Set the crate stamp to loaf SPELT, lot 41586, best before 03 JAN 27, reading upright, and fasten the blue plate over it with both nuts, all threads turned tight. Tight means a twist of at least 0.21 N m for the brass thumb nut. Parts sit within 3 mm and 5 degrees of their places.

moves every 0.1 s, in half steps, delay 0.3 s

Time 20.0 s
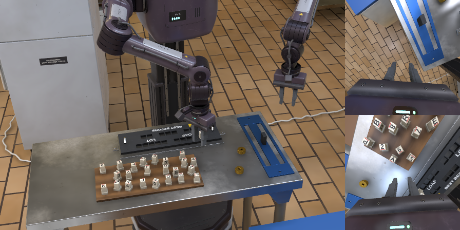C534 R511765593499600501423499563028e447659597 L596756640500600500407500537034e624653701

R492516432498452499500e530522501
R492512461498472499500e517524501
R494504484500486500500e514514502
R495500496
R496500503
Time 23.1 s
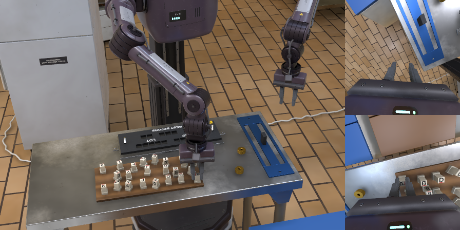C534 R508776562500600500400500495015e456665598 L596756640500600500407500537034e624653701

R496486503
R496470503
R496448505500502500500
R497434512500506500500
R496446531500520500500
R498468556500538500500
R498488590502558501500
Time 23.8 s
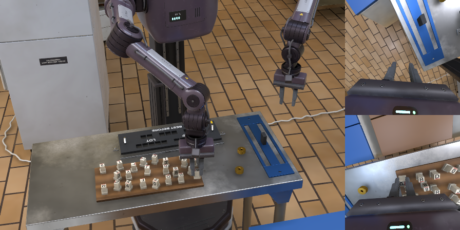C534 R508770563500600500400500496015e453661597 L596756640500600500407500537034e624653701

R497498614502576501500e469514501
R498500627500586500500
R498498632500590500500
R498500632502588501500
R497500623503584499500e510528502
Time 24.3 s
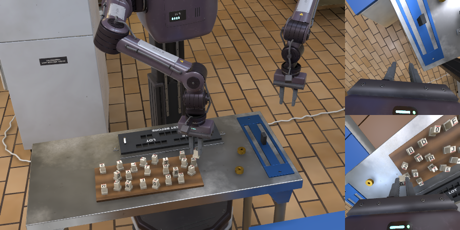C534 R508762581500600500408500539015e444659597 L596755640500600500407500537034e624653701

R498500603501572498500e520508500
R498504579500556500500e522504499
R498520552502536501500e522512501
R497538530502520501500
R497542512
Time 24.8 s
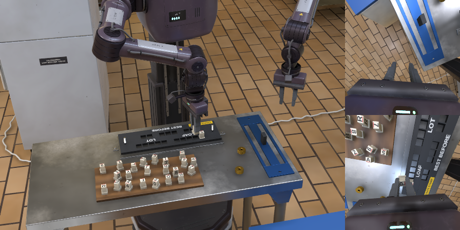C534 R509762615500600499462501593015e443666597 L596756641500600500407500537034e624654701

R496538503
R497526501
R497512501
R497504501
hold
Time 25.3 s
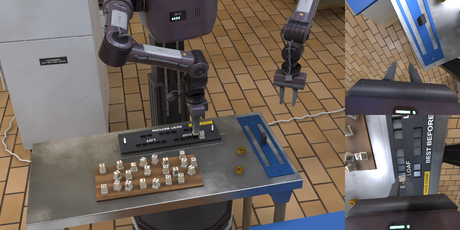C534 R509771622500600500480500598015e447671598 L596756640500600500407500537034e624653701

hold
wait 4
R497500501
R497502501498502499500
R497506501
R497508501
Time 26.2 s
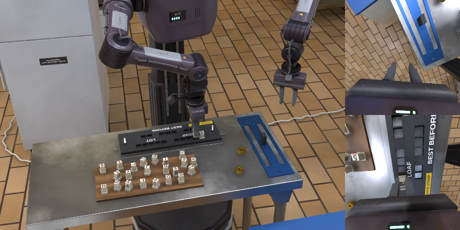C534 R509773622500600500480500598015e447672598 L596756640500600500407500537034e624653701

R497508501
R497508501
R497510501
R497510501
R497506501
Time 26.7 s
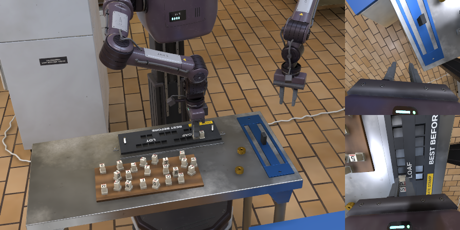C534 R509775622500600499481501598015e447673598 L596756641500600500407500537034e624653701

hold
hold
R499500502500500500513
hold
hold
R497500501
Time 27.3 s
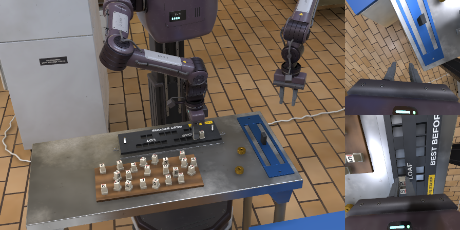C534 R509777622500600499481501598015e447675599 L596756641500600500407500537034e624653701

hold
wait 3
R497488501
R497474501
R496456500
R489446495500504500500
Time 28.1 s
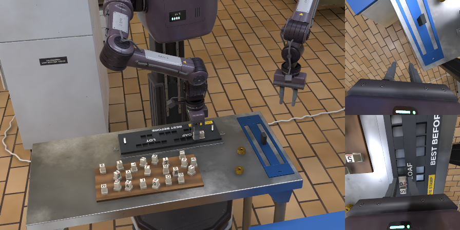C534 R509777622500600499481500598028e447675599 L596756641500600500407500537034e624653701

R475456482501508498500
R458474467500514500500e448478498
R439488447500522500500e432480503
R424498431500530500500e416482509
R413500422500534500500
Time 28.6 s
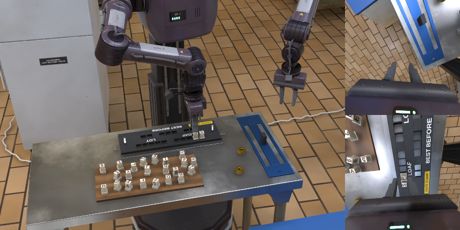C534 R507766620500600500484500599028e442669598 L596756641500600500407500537034e624653701

R410500420500534500500
R415502427500532500500
R426506436500528500500
R444512449500522500500
R461514466500514500500
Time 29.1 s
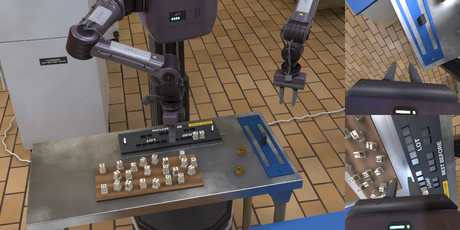C534 R486765601500600500512500599028e419665602 L596756640500600500407500537034e624653701

R478510481500508500500e495494502
R490504493e504492497
Re505502498
R499498502
hold
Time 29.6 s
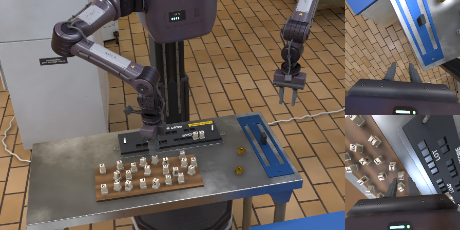C534 R472768589501600500530499596028e408664606 L596755640500600500407500537034e624653701

hold
hold
R499498502
hold
R501498503
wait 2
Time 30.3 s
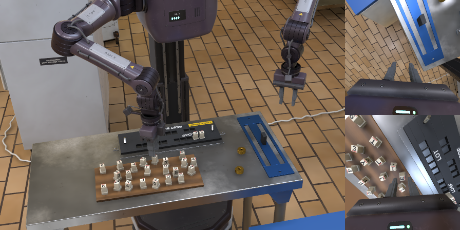C534 R472768588500600500530500595028e408664607 L596756640500600500407500537034e624653701

hold
R499508502
R498520499499498502500
R498530499
R499534502
R498528504
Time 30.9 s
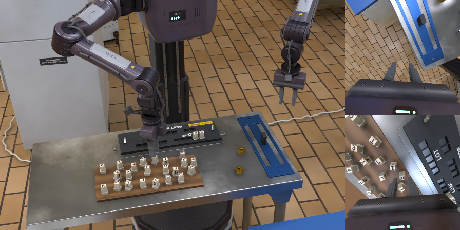C534 R472769589500600500530500595028e409665606 L596755640500600500407500537034e624653701

R499514502
hold
hold
R499498502499500497472
hold
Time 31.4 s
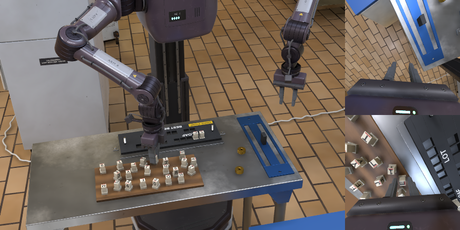C534 R472776588499600500529500596028e411668606 L596756640500600500407500537034e624653701

R499500502500500500500
hold
hold
hold
hold
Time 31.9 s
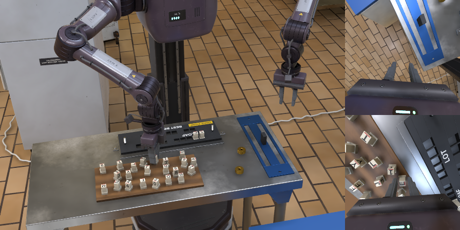C534 R472776588500600500529500596028e410668606 L596755640500600500407500537034e624653701

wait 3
R499484502
R499468502
R501448503500498500500
R505434509500496500500e496472500
R518446524500492500500e507476494
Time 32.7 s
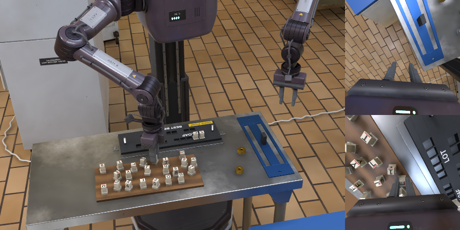C534 R472775588500600500529500596015e410668606 L596756640500600500407500537034e624653701

R535470543500484500500e524490487
R560488566502474501500e551500476
R578496583500466500500
R585500591500462500500
R583500592500462500500
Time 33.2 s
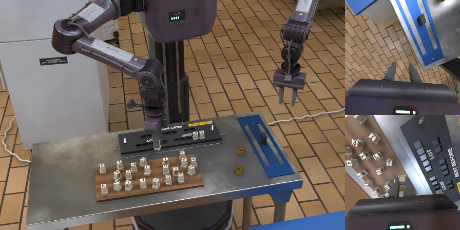C534 R476762593500600500522500598015e410662605 L596756641500600500407500537034e624653701

R569500579500468500500
R551504560500476500500
R531520537501484498500e548512496
R515536520501492498500
R503542508
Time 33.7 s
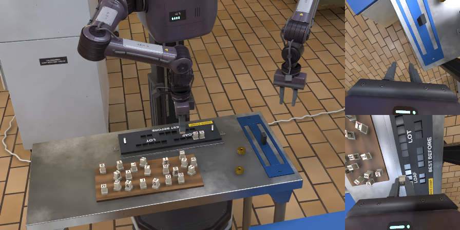C534 R498762616500600500489500599015e433666598 L596756640500600500407500537034e624653701

R499540502
R496526500
R497512501
hold
hold
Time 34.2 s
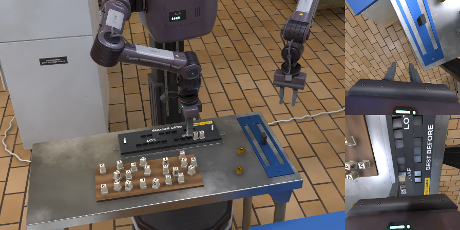C534 R503771621500600500481500598015e440671598 L596756640500600500407500537034e624653701

hold
hold
hold
R496500500
hold
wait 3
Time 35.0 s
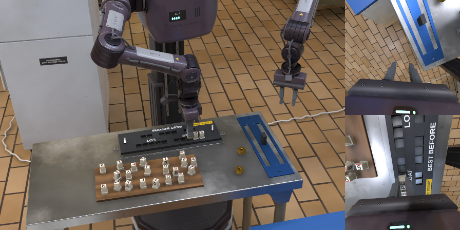C534 R503773621500600500481500598015e440672598 L596756640500600500407500537034e624653701

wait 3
R496502503500498500500
R496506503
R496508503
R498510504
R499510502
R497508501
R497508501
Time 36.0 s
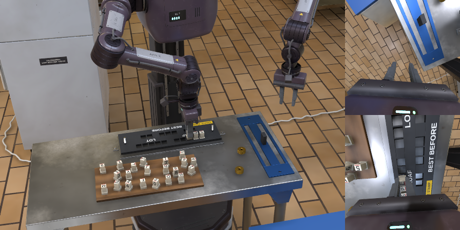C534 R503774621500600500480500598015e440673598 L596756641500600500407500537034e624653701

R497506501
hold
R497500501
hold
hold
